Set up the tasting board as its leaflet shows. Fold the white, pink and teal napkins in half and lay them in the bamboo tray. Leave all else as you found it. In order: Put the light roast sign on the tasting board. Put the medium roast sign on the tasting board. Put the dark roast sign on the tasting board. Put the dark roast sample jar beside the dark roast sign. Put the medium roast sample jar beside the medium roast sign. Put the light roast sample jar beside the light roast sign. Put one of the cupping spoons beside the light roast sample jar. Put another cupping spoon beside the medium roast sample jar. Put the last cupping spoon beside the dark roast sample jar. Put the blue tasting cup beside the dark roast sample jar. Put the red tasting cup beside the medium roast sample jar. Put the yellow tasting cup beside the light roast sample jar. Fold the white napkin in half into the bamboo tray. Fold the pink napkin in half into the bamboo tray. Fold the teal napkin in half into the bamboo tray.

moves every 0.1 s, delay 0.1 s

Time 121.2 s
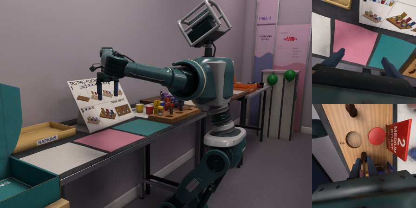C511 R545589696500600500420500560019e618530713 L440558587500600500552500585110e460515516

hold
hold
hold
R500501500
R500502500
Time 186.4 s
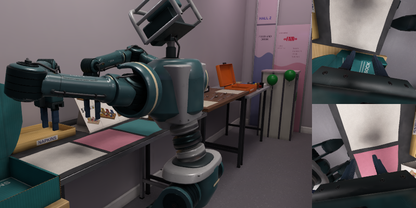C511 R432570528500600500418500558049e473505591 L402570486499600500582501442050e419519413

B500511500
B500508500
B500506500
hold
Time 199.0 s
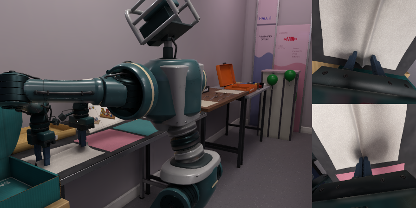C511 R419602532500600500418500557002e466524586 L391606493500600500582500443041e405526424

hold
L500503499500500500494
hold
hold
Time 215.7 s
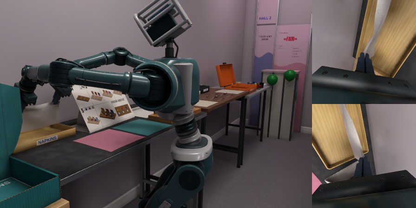C511 R369566593454583531431445546002e453507623 L341569553454583531570555454002e419520481

R477504502 L475503504
R480504502 L478504503
R482505502 L481506502500500501500
R488507501501500501500 L487507502
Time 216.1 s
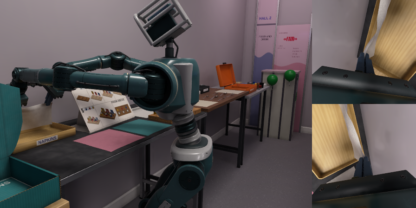C511 R359568595453582531431443546002e449513616 L331571555453583532569556454002e418524493

R494509500 L493508501
R498507500 L498506501501499501500
R499505500 L500505500
hold
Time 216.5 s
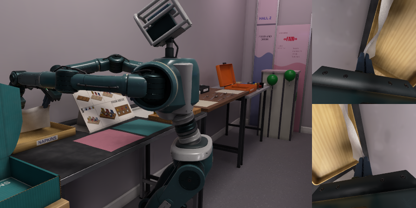C511 R356571595452582532432443545002e448516613 L328574556452582532569557455002e418527498

hold
hold
hold
hold
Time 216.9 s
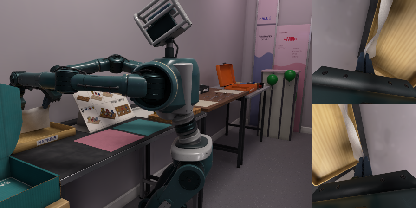C511 R356572595452582532432443545002e448517613 L328575556452582532569557455002e418528498

hold
R501501500499499500500 L500501500499501500500
R501502500 L500502500
R502504499 L501504500
R503507498500500499500 L502506499
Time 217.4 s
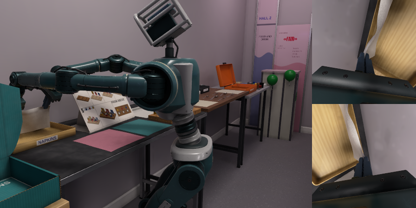C511 R357572595452582531431443545002e448516614 L328575556453582531568557454002e418528498

R504509498499500499500 L504509497499500499500
R505510497499500498500 L505511497
R506511497499500498500 L506512496499500498500
R507513496498500498500 L507512495498500497500
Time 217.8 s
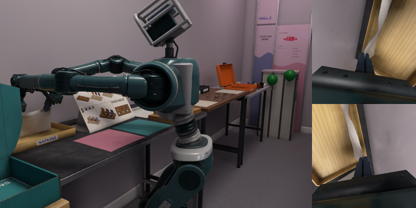C511 R358576594454583530430445546002e448518614 L330579555453583531569556453002e418529496

R508513496498500497500 L508512495498500497500
R508512495498500497500 L508512496498500497500
R508512494498500497500 L508512495498500497500
R508512495498500497500 L508512495498500497500
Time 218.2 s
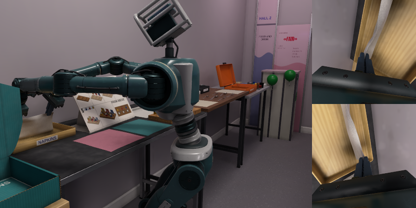C511 R362581592457586528428449547002e448519616 L333584553457586528571551452002e418530494

R509512495498500496500 L508511495498500496500
R509512495498500496500 L509511495498500496500
R509512494498500496500 L509510495498500497500
R509511494498500497500 L509510494497500496500
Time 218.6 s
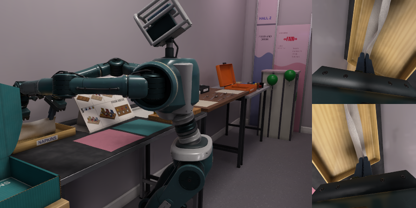C511 R365586589461589525426454549002e448521616 L337589550462589526574546451002e418531492

R510511494497500497500 L509510494497500496500
R510511495497500496500 L509510495498500496500
R509511494498500496500 L509510495498500496500
R509511494498500496500 L509510495497500496500
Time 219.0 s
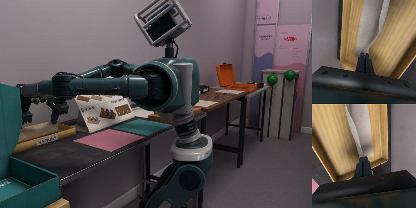C511 R369591587466592521423460550002e448523617 L341593548466592522576540449002e418532490

R510511494497500496500 L509510494497500496500
R510510495497500496500 L509509494498500496500
R509510495498500496500 L509509495498500496500
R510511494498500496500 L509508495498500497500
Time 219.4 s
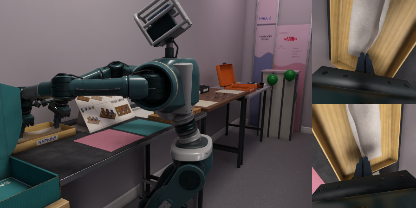C511 R373596584471594518421466552002e448525618 L344597545472594519578534448002e418533489

R509510494498500497500 L509507495498500497500
R509508495498500497500 L508506495498500497500
R507507496498500497500 L507506496498500497500
R505506497 L505505497498500498500
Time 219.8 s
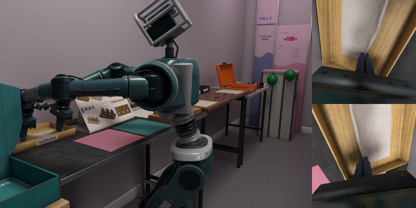C511 R377600582476596515420472553002e447527618 L348601543476596516580529447002e418533487

R504504498499500499500 L503503498
R503502499 L502501499500500499500
R501501499
hold
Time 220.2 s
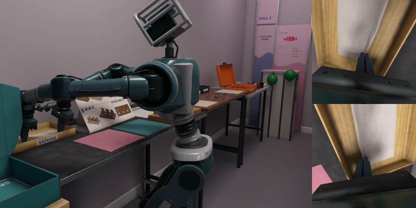C511 R379602581478597514419474553002e448528619 L350602542478597514580526446002e418534487

hold
hold
R500500500500500500523 L500501500500500500523
hold
hold
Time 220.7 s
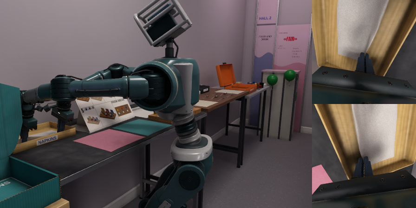C511 R379602581478597514419474553009e448528618 L350602542478597514580526446004e418534487

hold
hold
hold
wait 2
R500498500 L500498499
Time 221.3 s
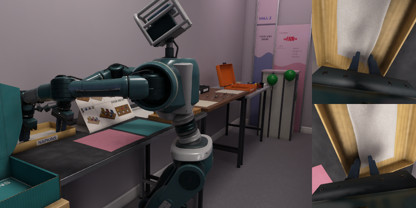C511 R379602581478597514419474553025e448528618 L350602542478597514580526446025e418534487

R501497499 L501496499
R502494499 L502493499
R503491499 L503491498
R504488498 L504488497
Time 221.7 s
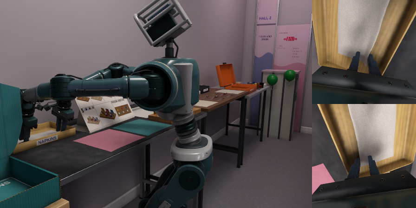C511 R380600580478597514419474553025e448528619 L350600542478597514580526447025e418533486

R505486497e501487501 L505486498
R505484499 L505484498
R505484500500501499505 L506484499499500499505
R505485502 L507485501
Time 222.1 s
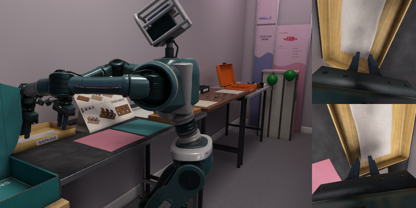C511 R382594579478597514419474553026e448523620 L353594541478597514580526446025e418529482

R505485503499500498504 L508485502499501499508
R506484504499500498500 L508485503499501498500
R506485505499501498503 L508485503499500498503
R506485505 L508485503
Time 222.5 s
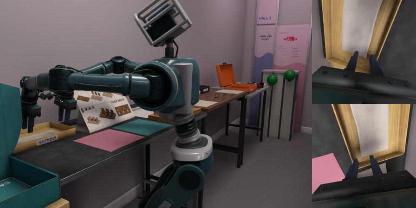C511 R384587581480597513419477554037e450519623 L356587542481597513581523446036e418525481

R505486504500500498500 L507486503499500499503
R504487504500500498500 L506488503
R503490503499501499503 L506491503499500499500
R503494502 L504493501
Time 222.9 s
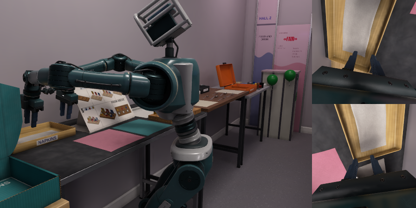C511 R386581583483598512419479555040e451515625 L359582543482598512581522445039e419522481

R502497502 L502495501500500499500
R501498501
hold
hold
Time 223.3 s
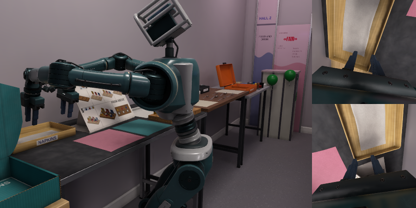C511 R387580583483598512419479555040e452514627 L360580543483598511581521445039e419521481

hold
R502500500500500499500 L503501500
R506500500500500499503 L507501500500500500503
R512500501499500499500 L512500500499501499500
R518500501499500499500 L518499501499501498500e502493494
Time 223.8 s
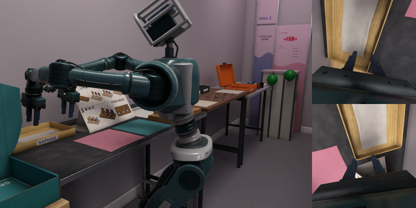C511 R389580583484598511419480555043e452514627 L362580543483598511581520445042e419520480

R524501501499500498500 L524500502499500498500
R528501501498500497500 L528500501498500497500
R530500501498500496500 L531500501498500497500
R531500502498500496504 L531500501498500497504
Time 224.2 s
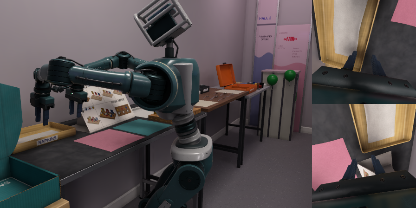C511 R400580583487599509419484556043e455512633 L373580544487599509581516444042e420518476

R532500502498500497500 L532500501498500497500
R533500502498500497505 L533500501498500496504
R532500501498500497500 L532500501498500496500
R532500501498500496500e509496512 L532500502498500497500
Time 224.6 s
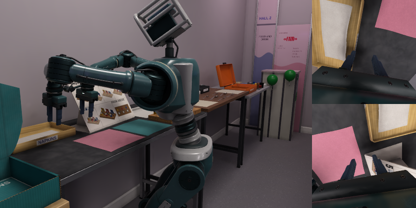C511 R414580584491599506418489556049e459511641 L387580544491599506582511444049e421516473

R532500501498500496500e510495512 L532500502498501497500
R532500502499500497503 L532500501498501497504
R531501502499500497500 L532500501498500496500
R531500501498500496500 L531500502498500496500
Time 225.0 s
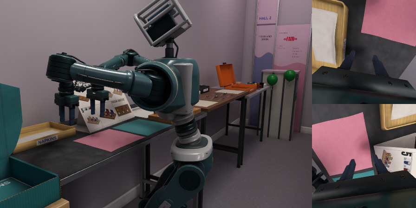C511 R428580584495600504417494556052e464509647 L401580545495600503582506443053e422514471

R531501502498500496500 L531502502498500497500e501493502
R531504503498500497504 L531504502498500497503e500495503
R529507503 L530506503
R528509504 L528509504
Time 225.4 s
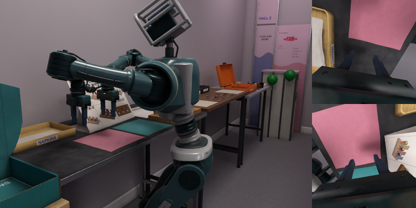C511 R441581585499600500417499556056e468509652 L415581545499600500582501443056e422512472

R527511505500500499500 L527512505
R525513506500500499503 L525514506500500499503
R521512505 L521512505
R517510504 L517510504
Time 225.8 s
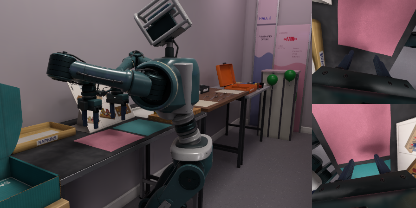C511 R453586587500600500417500556059e472511656 L426586548500600500582500443059e421513474

R511506502 L511506503
R507504501 L507504502
R503502501
hold
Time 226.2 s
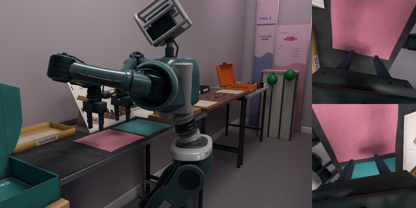C511 R457589588500600500417500556059e473513658 L431589549500600500582500443059e421515477

hold
R500502500 L500502500
R500504500 L500504499
R500509500 L499509499
R501513500e497504498 L499513499
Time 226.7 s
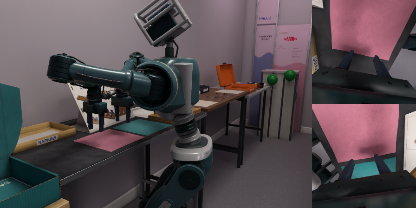C511 R457589588500600500417500556059e473514658 L431589549500600500582500443059e420515477

R501515500500501500500 L499515499499501500500
R501515500 L499516499
R501516500 L499516500e498505503
R501516500 L500517499
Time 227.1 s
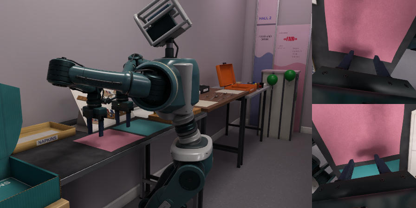C511 R458596588500600500418500557059e471516657 L430596548500600500582500442059e420519478

R500515500 L500516499
R500514501 L500514500
R500510500 L500510500
R500506500 L500506500
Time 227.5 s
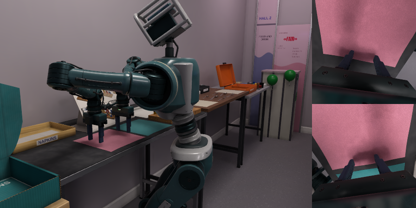C511 R458603588500600500418500557059e470520657 L430603548500600499582500442059e419522479

hold
hold
L500500500
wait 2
R500501500 L500501500
R500503500 L500503500
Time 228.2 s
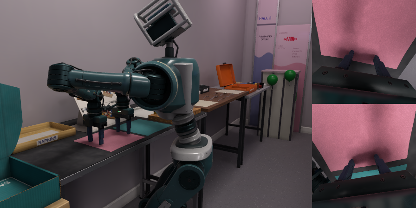C511 R458604588500600500418500557059e469521657 L430604548500600500582500442059e419523479

R500504500 L500505500
R500505500 L500505500
R500504500 L500504500
R500503500 L500504500
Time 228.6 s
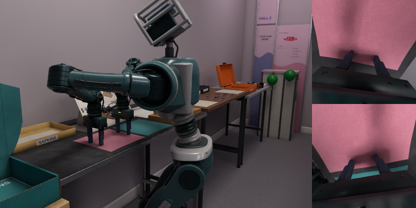C511 R458606588500600500418500557059e469522656 L430606548500600500582500442059e419523479

hold
hold
R500504500499500500494 L500504500500500499494
hold
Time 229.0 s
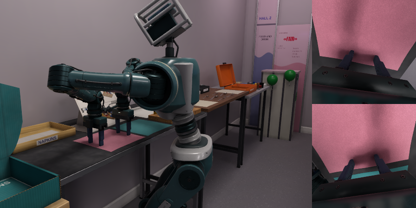C511 R458606588500600500418499557058e469522656 L430606548500600500582500442059e419524479

R500504500
hold
R500504500500500499495 L501504499500500499496
hold
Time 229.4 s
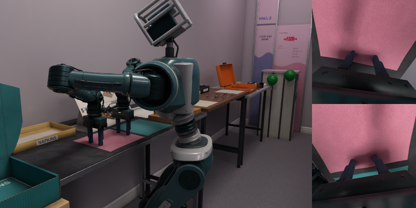C511 R458606588499600500418499557050e469522657 L430606548500600500582500443051e419524479

hold
hold
R500504500500500499494 L501504499500500500493
hold
L500504500
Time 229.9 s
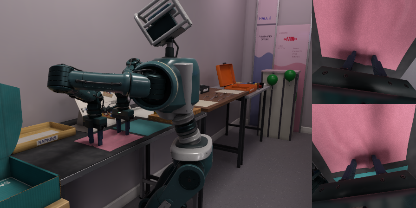C511 R458606588500600501418499557045e469522656 L430606548500600500582500443044e419524479

R501504500499500500500
hold
hold
R499500500500500500500 L499500500500500500503
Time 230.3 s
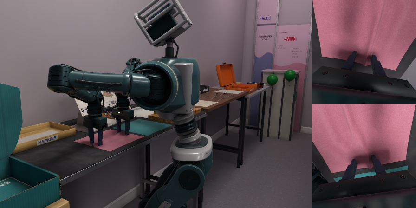C511 R458606588499600500418499557044e469522657 L430606548500600500582500443044e419524479

hold
R500501500500500500503
hold
hold
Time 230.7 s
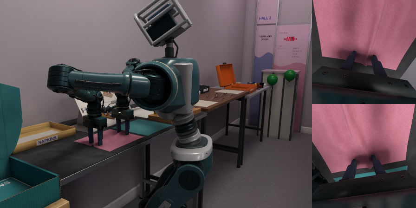C511 R458606588499600500418499557045e469522657 L430606548500600500582500443047e419524479

R500500500500500500497 L500501500500500500497
R500501500
R500502500 L500502500
R500503500500500500496 L500503500500500500496
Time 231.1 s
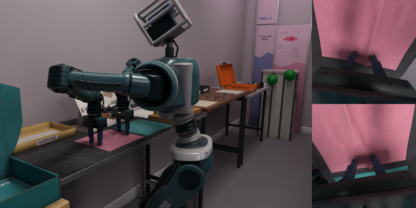C511 R458606588499600500418499557044e469522657 L430606548500600500582500443044e419524479

hold
hold
hold
R499503501500500500495 L500503500500500500495
hold
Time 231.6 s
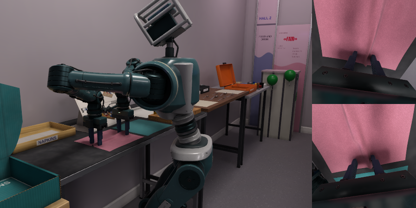C511 R458606588499600500418499557040e469523657 L430606548500600500582500443040e419524479

hold
hold
R500503500500500500495 L500503500500500500494
hold
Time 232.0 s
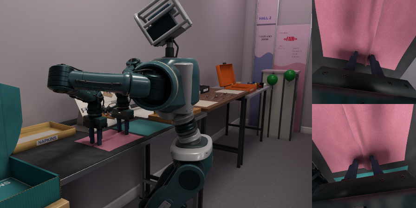C511 R458606588499600500418499557036e469523657 L430606548499600500582500443036e419524479

hold
hold
R499503501500500500494 L499503501500500500496
hold
hold
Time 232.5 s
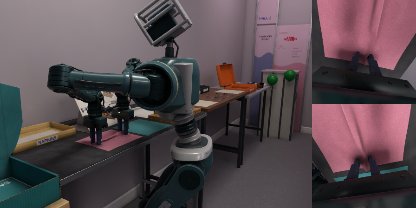C511 R458606588499600500418499557026e469523657 L430606548499600500582500443027e419524480

hold
R500503501500500500496 L500503500501500500494
hold
hold
hold
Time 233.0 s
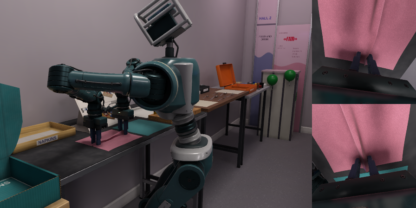C511 R458606588499600500418499557023e469523657 L430606548499600500582501443021e419524479

R500503500500500500494 L499503500500500499496
hold
R499503501 L499503500500500500500
hold
hold
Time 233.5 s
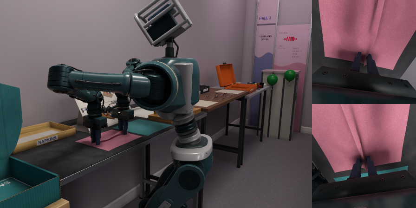C511 R458606588499600500418499557017e469523657 L430606548500600500582500443017e419524479

R499503501500500500495 L499503500500500500494
hold
hold
R500503500500500500496 L499503500500500500496
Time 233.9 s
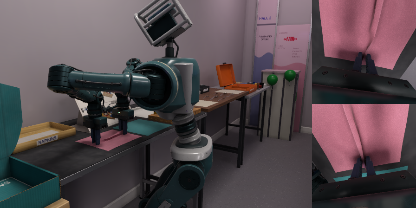C511 R458606588499600500418499557013e469523657 L430606548500600500582500443012e419524479

hold
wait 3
R499500500 L499500500500500500500
L499500500500500500504
hold
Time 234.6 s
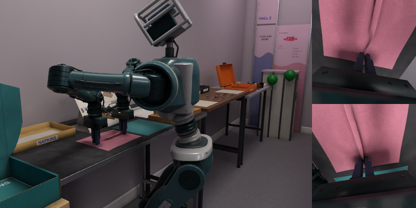C511 R458606588499600500418499557008e469523657 L430606548500600500582500443007e419524479

hold
L500501500500500500497
R500501500500500500492 L500501500500500500494
L501500500500500500495
